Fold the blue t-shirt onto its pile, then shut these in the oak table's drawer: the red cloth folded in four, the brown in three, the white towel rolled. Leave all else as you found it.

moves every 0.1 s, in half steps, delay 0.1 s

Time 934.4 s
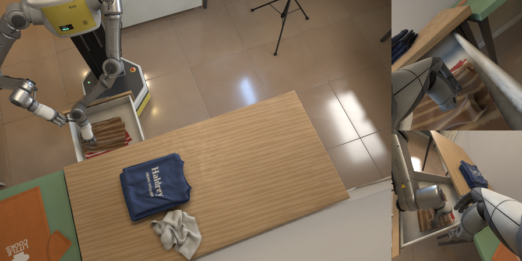C570 R308877401500600500590500457056t513515634i525586635m507587635r489587632e215850458 L334940389500600499467501595000t522452587i519451634m507453580r490457572e384859474

L495498524e510498497
L495498526e510496497
L493498523e506494497
L493498523e506494497
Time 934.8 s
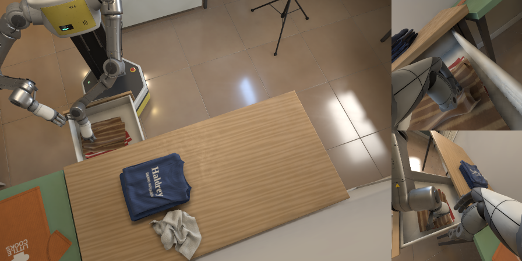C570 R308877401500600500590500457056t513515634i525586635m507587635r489587632e215850458 L333941393500600499467501594000t522452587i519451634m507453580r490457572e387858474

L495498524e507494495
L497496522e507494495
L496496520e504496497
L496496520
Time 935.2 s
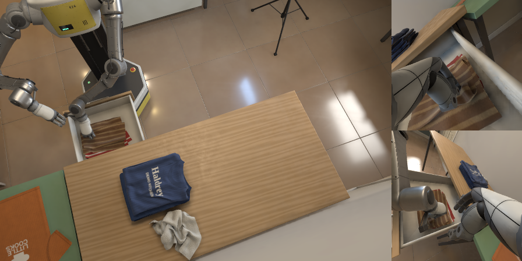C570 R308877401500600500590500457056t513515634i525586635m507587635r489587632e215850458 L331941398500600499467501595000t522452587i519451634m507453580r490457572e390857473

L498496520
L497496522
L498494520
L496494520
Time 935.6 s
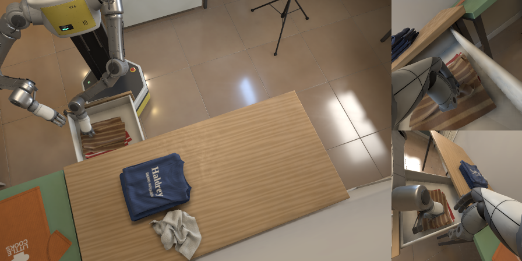C570 R308877401500600500590500457056t513515634i525586635m507587635r489587632e215850458 L330941402500600499467501595000t522452587i519451634m507453580r490457572e391858473

L496494520
L498494518
L500494518
L500494520
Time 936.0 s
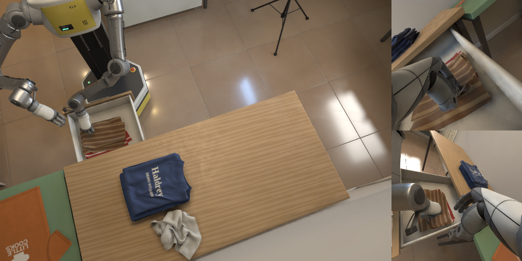C570 R308877401500600500590500457056t513515634i525586635m507587635r489587632e215850458 L329940405500600499467501595000t522452587i519451634m507453580r490457572e393858474

L500494520
L502496520
L502498520e506498501
L500500520
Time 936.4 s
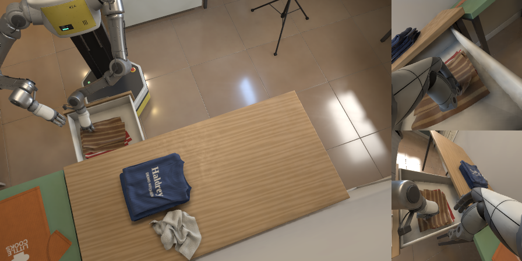C570 R308877401500600500590500457056t513515634i525586635m507587635r489587632e215850458 L329939410500600499467501595000t522452587i519451634m507453580r490457572e396859475

L500498514
hold
hold
hold
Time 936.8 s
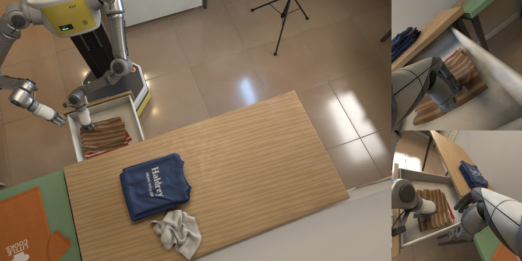C570 R308877401500600500590500457056t513515634i525586635m507587635r489587632e215849458 L329939412500600499467501594000t522452587i519451634m507453580r490457572e396859475

L502498502
hold
L500498502502500500500
L494500503504500502500
L485500504506500503500
L483500504508500503500
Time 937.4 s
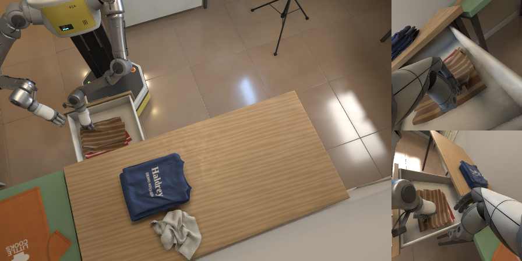C570 R308877401500600500590500457056t513515634i525586635m507587635r489587632e215849458 L328939412499600501467498595000t522452587i519451634m507453580r490457572e396859475

L484498502510500503500
L484498502508500503500
L485498504506500503500
L485498504506500503500
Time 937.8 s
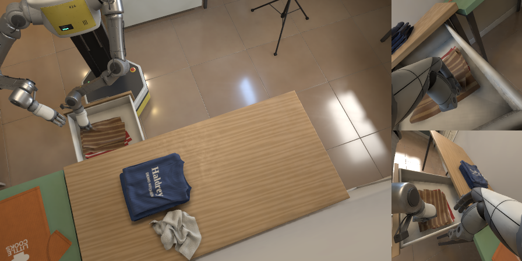C570 R308877401500600500590500457056t513515634i525586635m507587635r489587632e215849458 L324940413497600508467491594000t522452587i519451634m507453580r490457572e392859475

L484498502506500503500
L484498502e481488490
L486498502504500500500e484482486
L484494502e482482486
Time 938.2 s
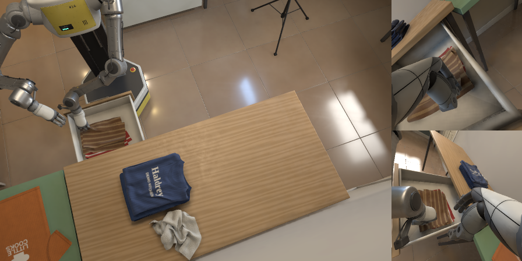C570 R308877401500600500590500457056t513515634i525586635m507587635r489587632e215850458 L320940413496599511468488594000t522452587i519451634m507453580r490457572e389858474

L484492502e481484488
L484490500
L486488500
L496480498498502500500
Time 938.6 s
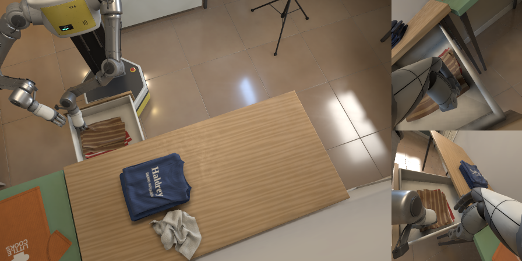C570 R308877401500600500590500457056t513515634i525586635m507587635r489587632e215850458 L316938413496599513467487594000t522452587i519451634m507453580r490457572e385855471

L509472495496502500500
L513470495496500500500
L517474496496500500500
L527482493494500497500
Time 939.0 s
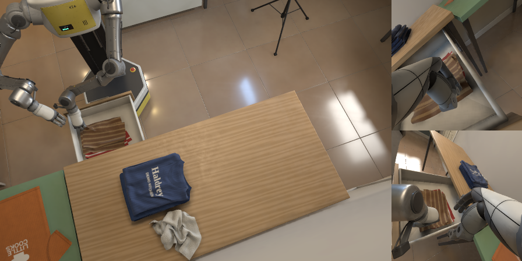C570 R308877401500600500590500457056t513515634i525586635m507587635r489587632e215850458 L318933411496599510468489594000t522452587i519451634m507453580r490457572e388853470

L535488490492500497500
L542492487490500497500
L538494488492500497500
L523496495
